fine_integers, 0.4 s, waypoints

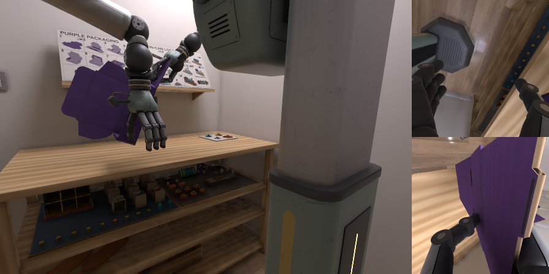R 539 70 1146, 4 71 -70, 5 70 71, 0, tips 0 -8 145, 23 8 146, 0 7 146, -23 6 146. L 307 214 939, -1 0 -100, 97 26 -1, 112, tips 0 65 145, 23 -64 147, 0 -64 147, -23 -64 146. Base. Camera -278 398 1059, 80 -57 -18, -58 -82 1
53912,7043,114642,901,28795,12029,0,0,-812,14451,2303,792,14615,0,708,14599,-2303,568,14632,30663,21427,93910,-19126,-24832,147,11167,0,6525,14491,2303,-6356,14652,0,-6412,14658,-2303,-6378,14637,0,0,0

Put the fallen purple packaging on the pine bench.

53200,272,110687,564,28423,12963,0,0,789,13751,2303,-507,14015,0,-277,14118,-2303,-897,13861,30663,21302,93944,-19114,-24820,115,9344,0,5717,14595,2303,-5280,14695,0,-5319,14702,-2303,-5254,14679,1,-1,-1
